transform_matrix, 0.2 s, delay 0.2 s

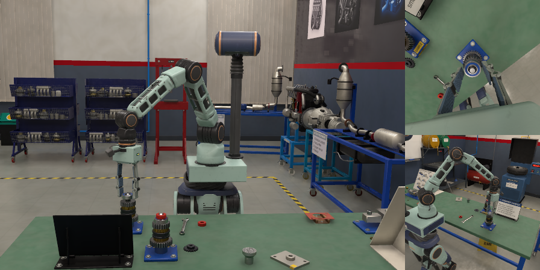R 401 -359 151, 0 0 -100, -50 -87 -1, 54. Base. Camera 1978 -226 628, -98 9 -16, 9 100 2
matrix: 0.865 -0.501 0.003 0.401 -0.501 -0.865 0.004 -0.359 0.001 -0.005 -1.000 0.151; gripper: 0.054
base: 0.000 0.000 0.000

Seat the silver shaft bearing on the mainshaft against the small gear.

matrix: 0.865 -0.502 0.004 0.401 -0.502 -0.865 0.004 -0.358 0.001 -0.006 -1.000 0.165
